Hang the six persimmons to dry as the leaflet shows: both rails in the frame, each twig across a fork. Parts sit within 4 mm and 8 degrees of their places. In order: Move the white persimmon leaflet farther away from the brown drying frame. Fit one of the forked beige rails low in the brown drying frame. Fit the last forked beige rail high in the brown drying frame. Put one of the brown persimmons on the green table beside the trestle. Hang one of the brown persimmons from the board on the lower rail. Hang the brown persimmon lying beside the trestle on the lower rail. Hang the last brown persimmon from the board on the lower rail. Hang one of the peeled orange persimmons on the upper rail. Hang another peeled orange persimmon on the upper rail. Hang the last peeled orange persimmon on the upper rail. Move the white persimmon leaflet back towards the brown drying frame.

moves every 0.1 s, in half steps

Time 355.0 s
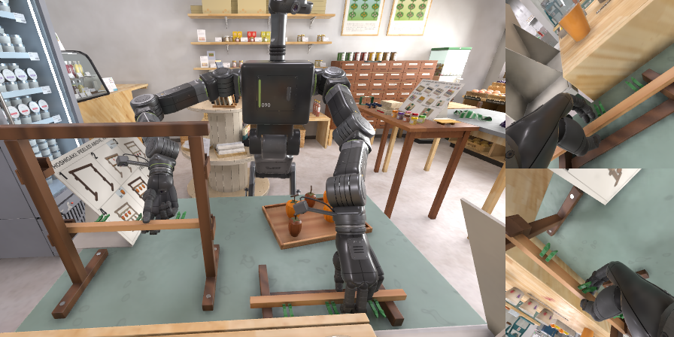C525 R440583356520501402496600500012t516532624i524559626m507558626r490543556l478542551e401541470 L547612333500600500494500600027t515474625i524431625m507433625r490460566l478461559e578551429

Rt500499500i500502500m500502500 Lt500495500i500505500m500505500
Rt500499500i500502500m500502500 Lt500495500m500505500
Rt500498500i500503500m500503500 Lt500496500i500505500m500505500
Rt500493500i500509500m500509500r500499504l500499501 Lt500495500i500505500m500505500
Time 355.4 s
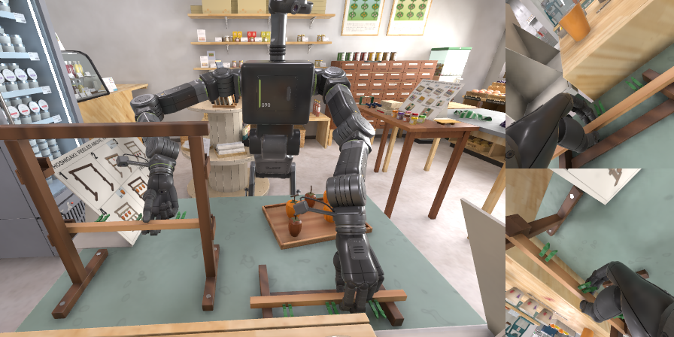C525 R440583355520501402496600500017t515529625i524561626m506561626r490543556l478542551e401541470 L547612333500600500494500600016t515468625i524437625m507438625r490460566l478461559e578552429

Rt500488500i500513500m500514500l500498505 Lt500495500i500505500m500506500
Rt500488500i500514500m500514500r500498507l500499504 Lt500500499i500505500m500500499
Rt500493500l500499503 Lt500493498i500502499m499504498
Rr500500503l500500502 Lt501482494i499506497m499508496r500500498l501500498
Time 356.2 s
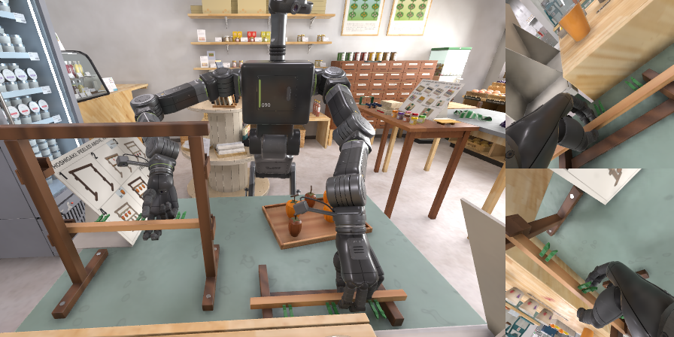C525 R440583355520501402495600500046t515516625i524577626m506577626r490541565l479540558e401541470 L547612333500600500494500600010t515466624i524440625m506440625r490460563l479461556e578552429

Rl500500501 Lr500500497l500500498
Rr500500501l500500501 Lr500500497l500500498
hold
Lr500499497l500499498
L501492503
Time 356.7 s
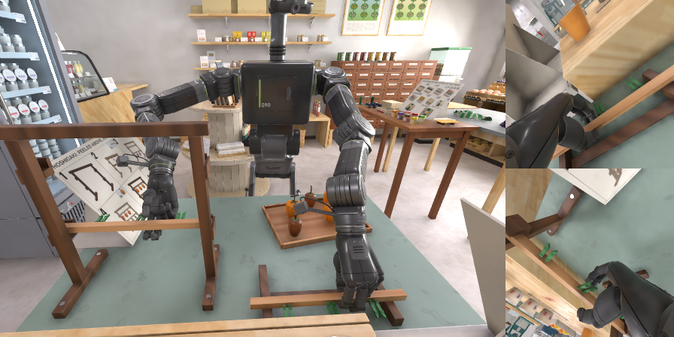C525 R440583355520501402495600500046t515516625i524577626m506577626r490540566l478540559e401541470 L547612333500600500494500600010t515466624i524440625m506441625r490460559l479460554e578552429

L501470503
R500498507 L502444504r499499499l500499498e527484493
R497496533 L501424510500506500500e541480494
R491496564 L497422521500512500500e546482497
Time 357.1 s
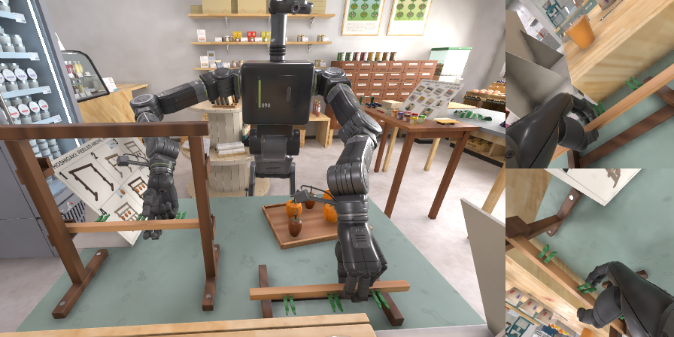C525 R440583357520501402496600500046t515516625i524577626m506577626r490540566l478540559e400541472 L547603333500600500496500600010t515466624i524440625m506441625r490459557l478459551e583549428

R489492586502498501500 L488430537500524500500r500498499l500499500
R493488595502494501500 L484442551502534501500
R509476588503482502500 L484456560503538502500
R527466578508470502500 L484462560503540502500
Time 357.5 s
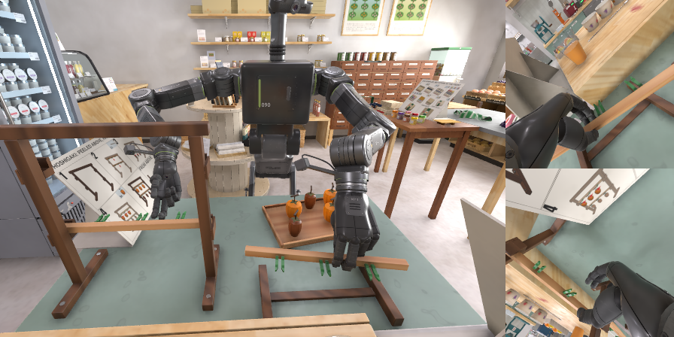C525 R439581375525503403495600502046t515516625i524577626m506577626r490540566l478540559e392536486 L544591342500600501516500599010t515466624i524440625m506441625r490457556l478458551e595549430

R539456569510464503500 L481466561502540501500
R543454565511462504500 L480466558502540501500
R545456561510460503500 L478466559502540501500
R546460559508460502500 L476468558503542502500
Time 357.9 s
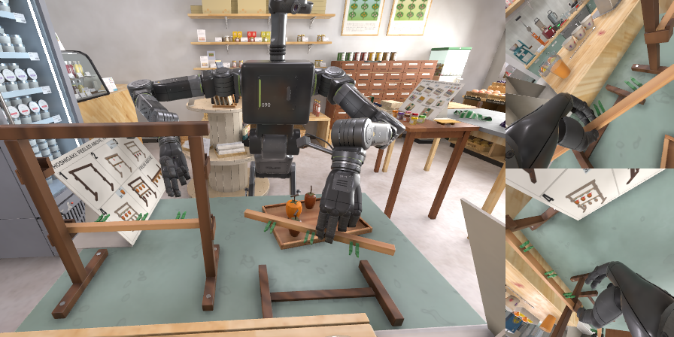C525 R447573389548510413491599507046t515516625i524577626m506577626r490540566l478540559e388529494 L539584354500600501542499591010t515466624i524440625m506441625r490457556l478458551e603550432

R546466557506458501500 L474470557503542502500
R548472553504458500500 L473472554503540502500
R548476549502458497500 L470474552502540501500
R549482547502460497500 L467476548501540503500
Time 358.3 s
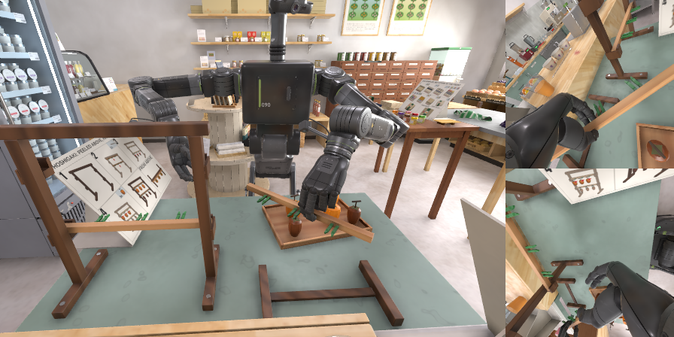C525 R457568401570513430489599508046t515516625i524577626m506577626r490540566l478540559e387526498 L533579365500600503566498575010t515466625i524440625m506441625r490457556l478458551e605549433

R547486546501460494500 L465478549502540501500
R548490544500460493500 L463482548503540502500
R548494541498460492500 L461482547503540502500e489490491
R549496540496460491500e502502489 L462482545502540501500
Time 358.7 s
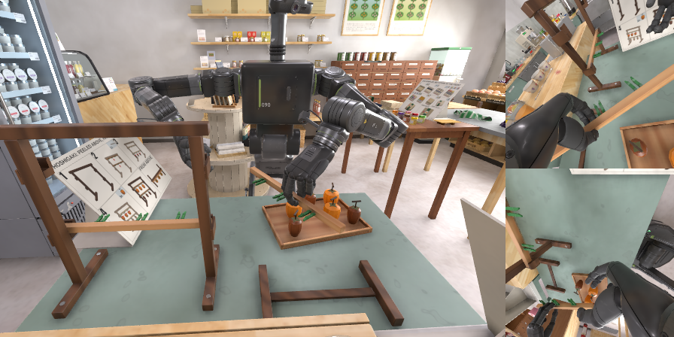C525 R466566410587510451492600505046t515516625i524577626m506577626r490540566l478540559e387526499 L526576374500600504584498554010t515466625i524440625m506441625r490457556l478458551e604549432

R547500539496460491500 L462482545502540501500
R545500538494462490500 L461482547502540501500
R539504532496468491500 L463482548502538501500
R533502526497474494500 L461482547502540501500
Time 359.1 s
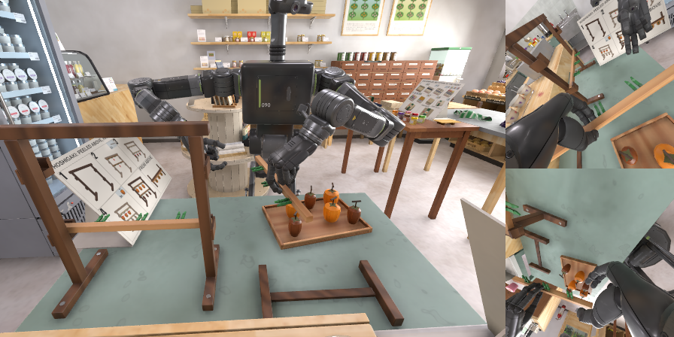C525 R475566418597502475498600501046t515516625i524577626m506577626r490540566l478540559e388528496 L517573383501600504596498528010t515466625i524440625m506441625r490457556l478458551e600547430

R521500515498484496500 L461482547502540501500
L462484545502540501500
L461484547502540501500
L461482547503540502500
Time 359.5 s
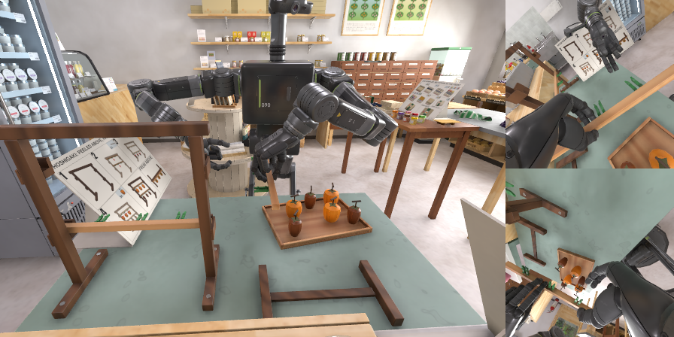C525 R478566420598500481500600500046t515516625i524577626m506577626r490540566l478540559e388529494 L509570392502600505600498500010t515466625i524440625m506441625r490457556l478458551e593546428

L461482547502540501500
L462482545502538501500
L467486541502534501500
L475488532502526501500
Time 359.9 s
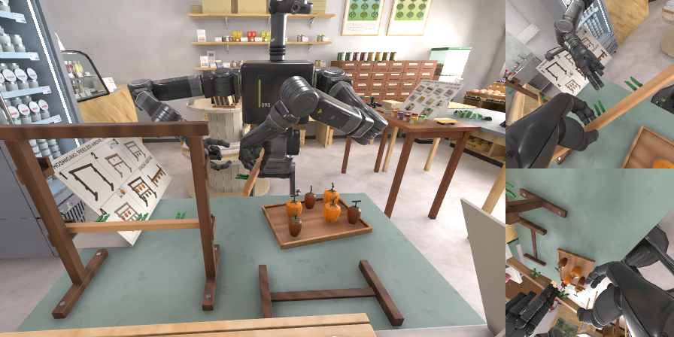C525 R478566420598500481500600500046t515516625i524577626m506577626r490540566l478540559e388529494 L501567401503600506597499474010t515466625i524440625m506441625r490457556l478458551e584545427

L486492520502516501500
hold
hold
hold
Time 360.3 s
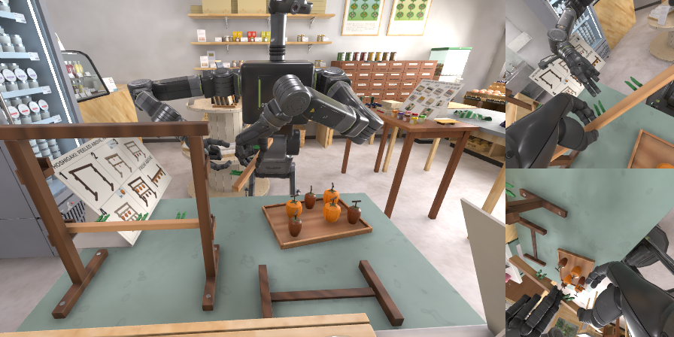C525 R478566420598500481500600500046t515516625i524577626m506577626r490540566l478540559e388529494 L499566403503600506594499467010t515466625i524440625m506441625r490457556l478458551e581544426

hold
R534500497505500496500
R564504493507500492500
R579504491507498492500
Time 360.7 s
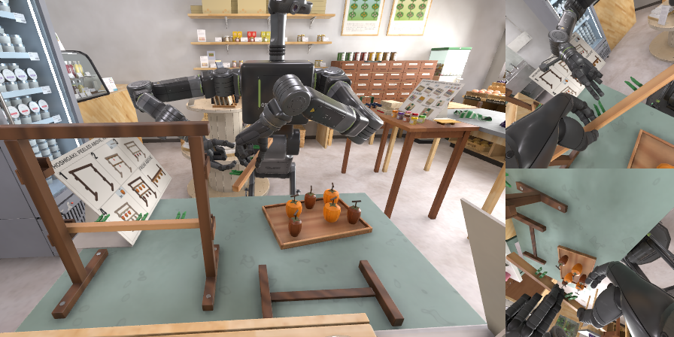C525 R484567419598498482502600503046t515516625i524577626m506577626r490540566l478540559e390531490 L499566403503600506594499467010t515466625i524440625m506441625r490457556l478458551e582544426

R571500490503500495500
R561496491502500497500
R554496494e518502457
R550496494
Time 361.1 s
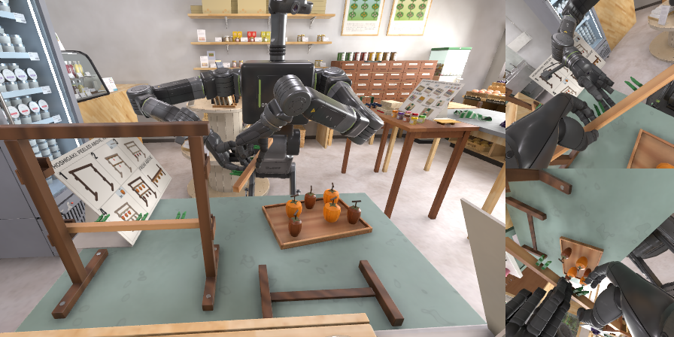C525 R496567417598496482505600505046t515516625i524577626m506577626r490540566l478540559e393533480 L499566403503600506594499467010t515466625i524440625m506441625r490457556l478458551e582544426

R545496494 Li497513495
R528498495
hold
hold
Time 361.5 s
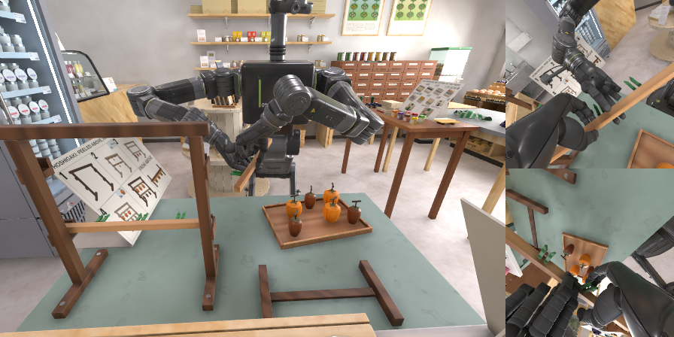C525 R502567416598496482505600505046t515516625i524577626m506577626r490540566l478540559e396533475 L499566403503600506594499467010t515466625i523440625m506441625r490457556l478458551e581544426

hold
R502496504
Rt500503500i500496500m500496500
Rt500506500i500494500m500494500
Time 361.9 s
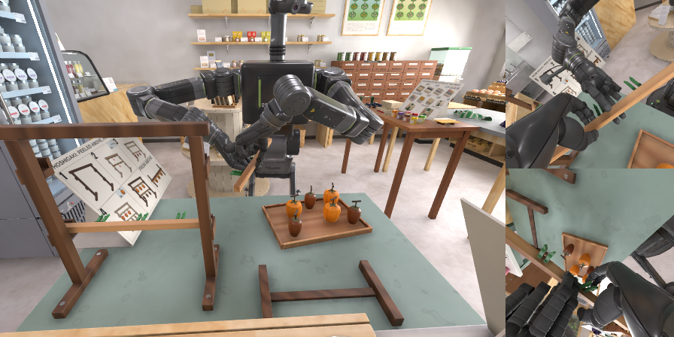C525 R502567416598496482505600505043t515518625i524575626m506575626r490540566l478540559e396533475 L499566403503600506594499467010t515466625i523440625m506441625r490457556l478458551e581544426

Ri500494500
Rt500505500i500494500m500494500
Rt500505500i500494500m500494500
Rt499505500i500494500m500494500
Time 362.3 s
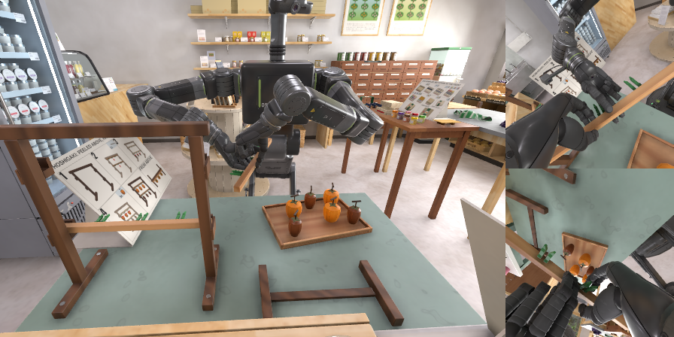C525 R502567416598496482505600505028t516524625i524567626m506567626r490540566l478540559e396533475 L499566403503600506594499467010t515466625i523440625m506441625r490457556l478458551e581544426

Rt499505500i500493500m500494500 Lt502473489m500513494
Rt500506500i500493500m500494500
Rt500506500i500493500m500494500
Rt500506500i500493500m500494500
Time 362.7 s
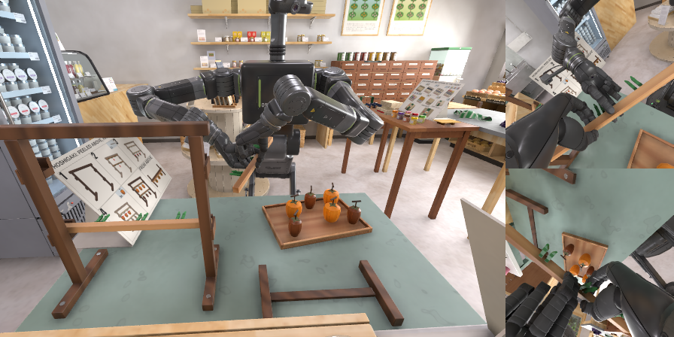C525 R502567416598496482505600505014t515531625i524560626m506560626r490540566l478540559e396533475 L499566403503600506594499467010t515466625i523441625m507441626r490457556l478458551e581544426

Rt500506499m500494499
Rt500506498i499495498m500497498
Rt501517494i498491496m499493496r500500497l501500498
Rt503527489i497486494m499489494
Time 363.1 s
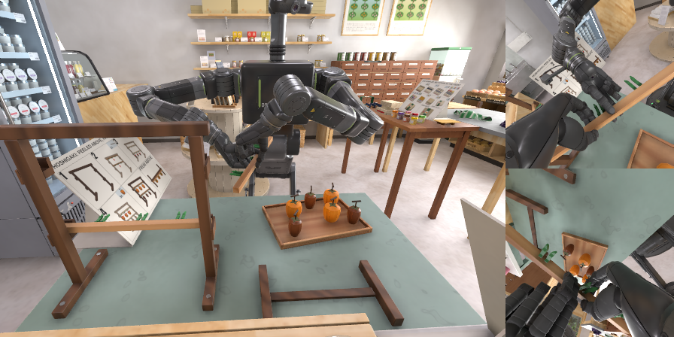C525 R502567416598496482505600505011t515532624i524558626m506558625r490540565l479540558e396533475 L499566403503600506595499467010t515466625i523441625m507441626r490457556l478458551e581544426

Rt503530488i497485494m499487494r500500497l501500497
Rr500500497
Ri497484493l500500498
Rm499487493r500500497l500500498
hold
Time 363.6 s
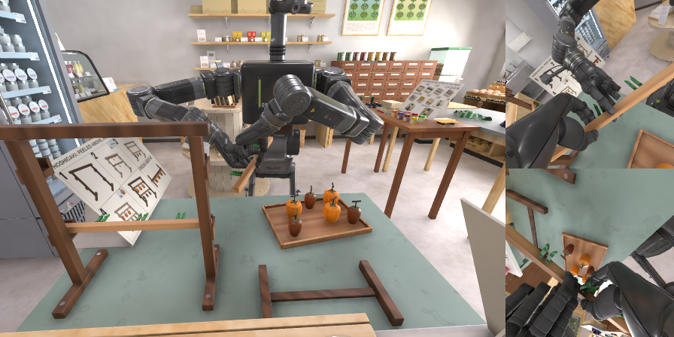C525 R502567416598496482505600505010t515533624i523558626m506558625r491540561l479540555e396533475 L499566403503600506595499467010t515466625i523441625m507441626r490457556l478458551e581544426

Ri498485494r500500497l500501498
L503498502497500501500t501486495i499506498m499506497
Rm499487494r500501497l500501498 Lt501500500i500501500m500501500
L503498502497500501500t500501500i500499500m500499500
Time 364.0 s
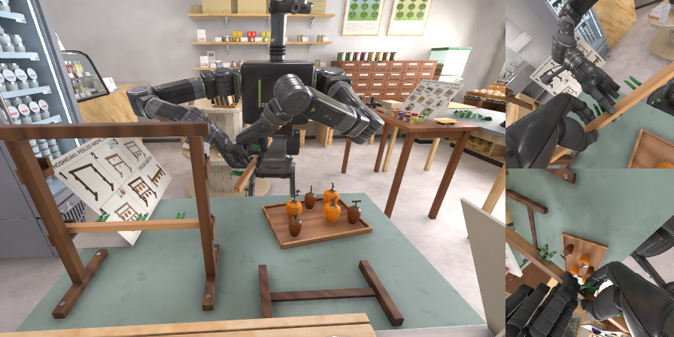C525 R502567416598496482505600505010t515533624i525558626m507558625r491541558l479541552e396533475 L499566403503600505595499467013t515468625i523440625m507440626r490457556l478458551e582544426

R502498501 Lt500501500i500499500m500499500
Rr499501499l500501499 Lt500501500i500498500m500498500
L501498503502500501500t500502500i500497500m500497500
L502482501503500499500t500508499i500491500m500490499r500502503l501502502
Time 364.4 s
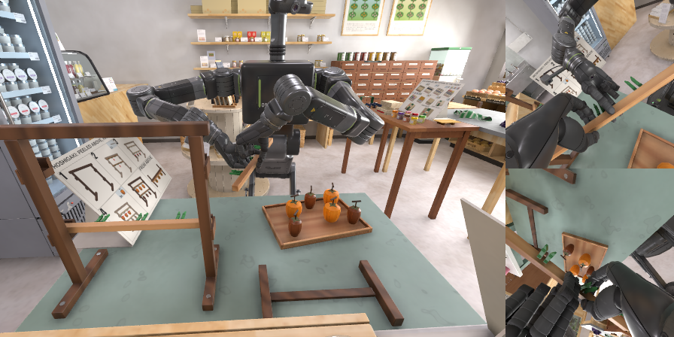C525 R502567416598496482505600505010t515533624i525558626m507558625r490542556l478542551e396533475 L499566403502600505595499467018t515469625i523436625m507437626r490457556l478458551e582544426

Rt504528488i496485494r500502499 L500456500t500513499i500486500m500487499r500503504l500501503
R490492497501506503500 L508436498502494501500t500515500i500484500m499485500r500502507l501502505
R470480485503518506500 L523432500502484504500i500490500l500501504
R451470474504528509500 L547454499505470507500i500496500r500500504
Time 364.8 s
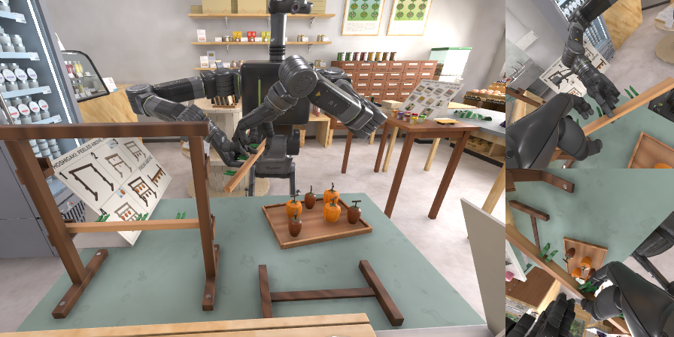C525 R498565414597499474503600506010t515533624i523558626m507558625r490543556l478542551e395532477 L502554402501600507597501474049t515485625i523420625m506421626r490460563l478460556e583539425

R438464467504536509500 L568490502510458510500r500500502l500500502
R434462462504540509500 L583520504514448512500r500500502e612546530
R432460458504540509500 L588528505514444512500r500500502l501500502
R431460455502540508500 L588528505512444511500
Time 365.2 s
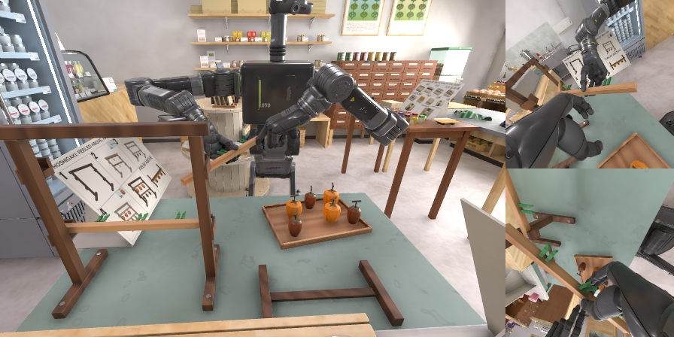C525 R484558404586506449498600509010t515533624i523558626m507558625r490543556l478542551e391526483 L517558403489598513599510511051t515486625i523420625m506420626r490460566l479460559e603547431

R430460453501540505500 L585528505512446511500
R430462453501542505500 L584530507514446512500
R431462451500542504500 L584532507513444514500
R432460446498542503500 L587534506513444514500
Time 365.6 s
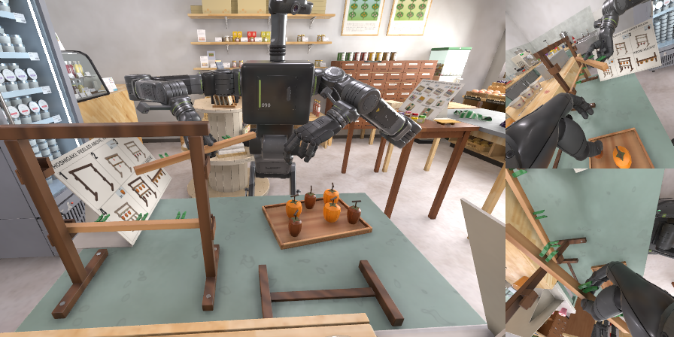C525 R469550393568508427498600510010t515533624i523558626m507558625r490543556l478542551e390522486 L533564404474596514586516548051t515486625i523420625m506420626r490460566l479460559e624554445

R432462446499540502500e503482495 L587534506512446511500
R431460444497542501500 L588538505512444511500
R431462444496542500500 L585538505512444511500
R433464440494542499500 L586542508514444512500
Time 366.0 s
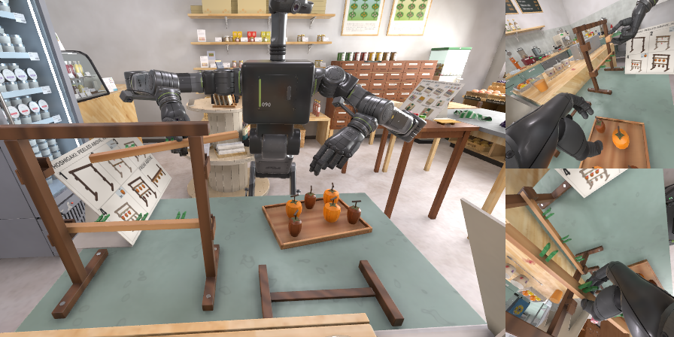C525 R454543381545507411500600508010t515533624i523558626m507558625r490543556l478542551e391519485 L550572405461592509559517579051t515486625i523420625m506420626r490460566l479460559e641555464

R434462439491540499500 L584540507514446512500
R436464442492538498500 L586544508514444512500
R446470450492532498500 L585544510512444511500
R464480467494522499500 L582544510512446511500
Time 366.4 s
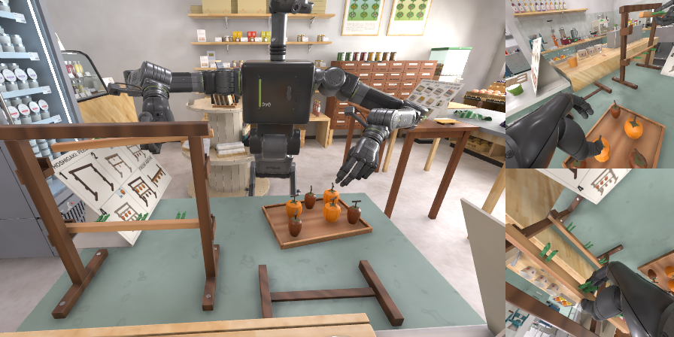C525 R441537369522502402503600502010t515533624i523558626m507558625r490543556l478542551e392519481 L567580406451587500524513596051t515486625i523420625m506420626r490460566l479460559e652549482

R484490484 L581546508512446511500
R497496498500504500500 L583548509514444512500
L581548508514444512500
L575544506512448511500
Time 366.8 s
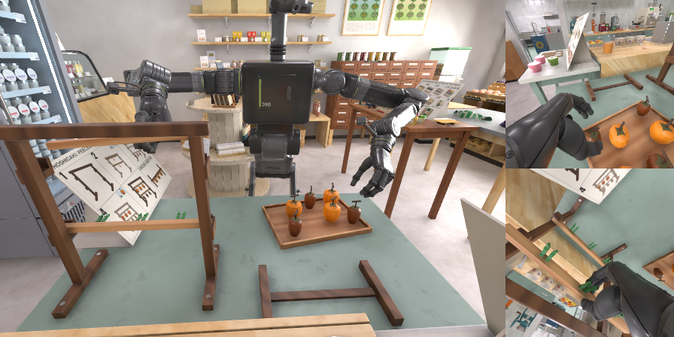C525 R440536368519501402503600502010t515533624i523558626m507558625r490543556l478542551e393518479 L583590408446583488485505599051t515486625i523420625m506420626r490460566l479460559e658539494

L563538507510454510500e510468522
L544524505508468507500e506480513
Re500494500 L520510502502484504500e501494505
hold
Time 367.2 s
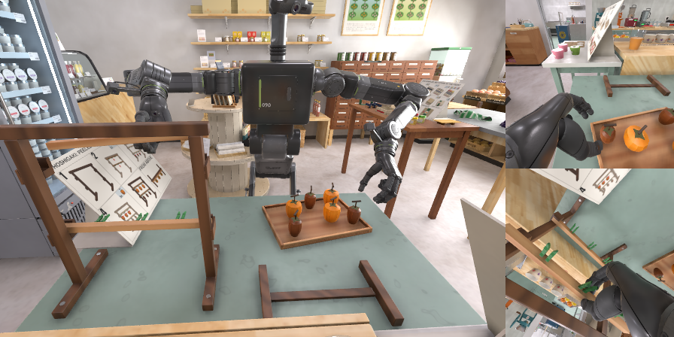C525 R440536368519501402503600502010t515533624i523558626m507558625r490543556l478542551e393518479 L591594408445581480467500594051t515486625i523420625m506420626r490460566l479460559e660535498

hold
L500498500
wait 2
R498500499 L500500500
R497500498 L500502500
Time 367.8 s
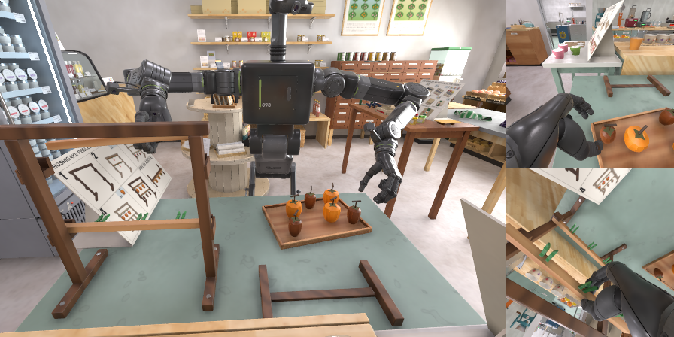C525 R440536368519501402503600502010t515533624i523558626m507558625r490543556l478542551e393518479 L591594408445581480466500594051t515486625i523420625m506420626r490460566l479460559e660535498

hold
L500500500
hold
hold
R503498471499500502500 L487516495501500498500
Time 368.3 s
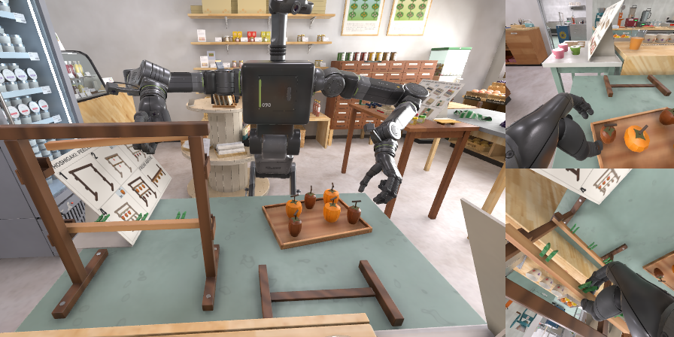C525 R440536368519501402503600502010t515533624i523558626m507558625r490543556l478542551e393518479 L591595408445581480466500594051t515486625i523420625m506420626r490460566l479460559e659536498

R504498445 L473534491502500497500
R506500434501498503500 L463546488
R503502444t503527489m499486493 L466544487
R501502466 L473538491
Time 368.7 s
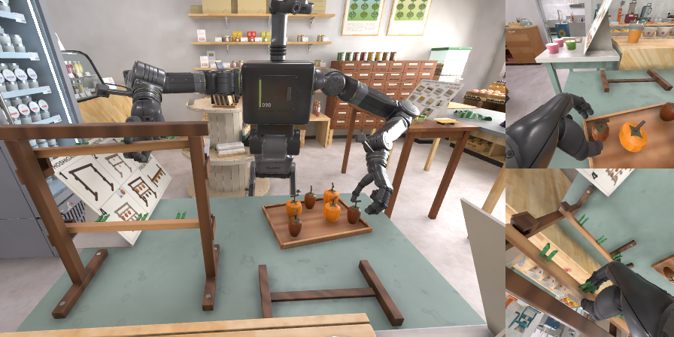C525 R441537355520502402502600502010t515533624i523558626m507558625r490543556l478542551e398518470 L584604405446582481467500594051t515486625i523420625m506420626r490460566l479460559e654553497

R500504488 L477530496
R498510499 L481524496
R501520498 L484522495
R501524498 L491514495
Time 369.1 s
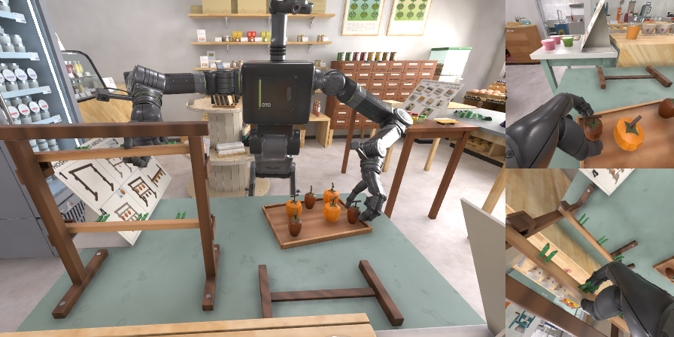C525 R441539355520502402502600502010t515533624i523558626m507558625r490543556l478542551e398519469 L581609404446582481467500594051t515486625i523420625m506420626r490460566l479460559e650561496

R498520499
R494512499
R492506498
R494510499500500504500
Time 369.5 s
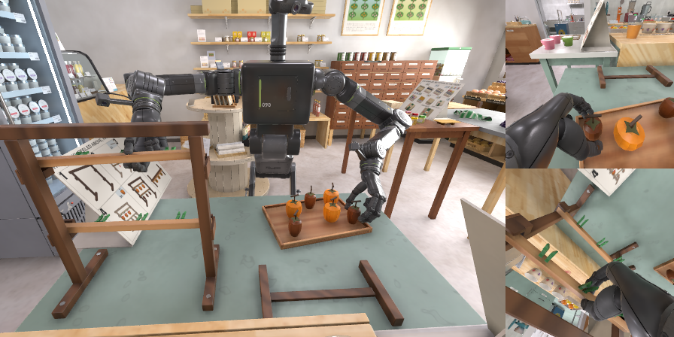C525 R440542355520501402501600502010t515533624i523558626m507558625r490543556l478542551e398520470 L581609404446582481466500594051t515486625i523420625m506420626r490460566l479460559e650562496

R497516501500500507500
R500520500500500507500
R502514501500500504500
R502508501e501494498
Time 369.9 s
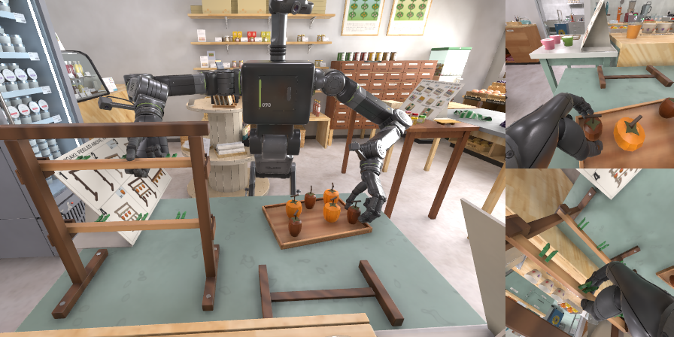C525 R440545355520502402497600501010t515533624i523558626m507558625r490543556l478542551e398521469 L581609404447582481466500594051t515486625i523420625m506420626r490460566l479460559e650562496

hold
hold
hold
Rt501515496i499492498m499493497 Lt500494500i500505500m500506500
Rt499500500i500500501m500499500 Lt500489500i500511500m500512500
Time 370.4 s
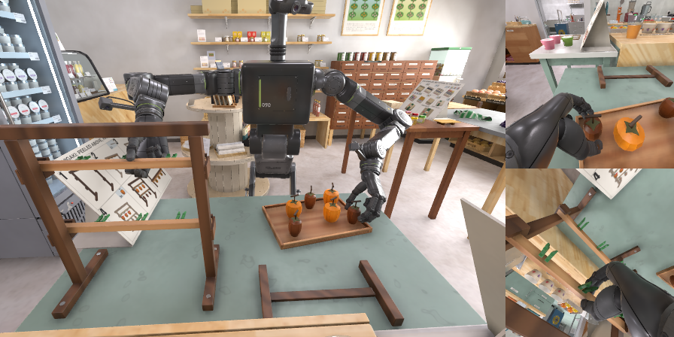C525 R440545355520502402497600502011t515532625i524558626m507558625r490543556l478542551e398520469 L580609404447582481466500594045t515483625i523423625m506423626r490460566l479460559e650562496

Rt500499500i500501500m500501500 Lt500488500i500512500m500513500
Rt500499499i500502499m500502499 Lt500489500i500512500m500512500
Rt500499499i500503499m500503499 Lt500496499i500500499m500501499
Rt500499500i500503500m500503500 Lt501490497i500500499m500502497r500500498l500500499
